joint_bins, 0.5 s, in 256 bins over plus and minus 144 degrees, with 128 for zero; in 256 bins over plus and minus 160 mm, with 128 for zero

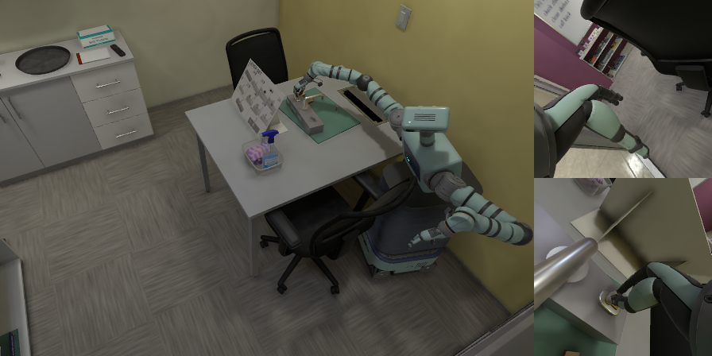R joints 80 97 -66 46 143 -67 -28, 579 -680 106, 2 -14 -99, 99 14 0, 0, tips 12 32 104, 14 46 105, 5 37 59. L joints -50 65 94 133 127 -88 39, 325 456 175, 0 0 -100, -100 0 0, 81, tips 13 10 103, 18 -89 104, 3 -89 105. Torso joints 83. Base. Camera 1088 1104 1440, -12 -65 -75, -99 16 2

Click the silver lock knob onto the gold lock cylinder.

127 128 128 128 128 129 127 0 128 128 128 128 128 128 128 128 126 128 128 128 128 128 128 128 255 128 128 128 128 128 128 128 128 128 128 128 128 128
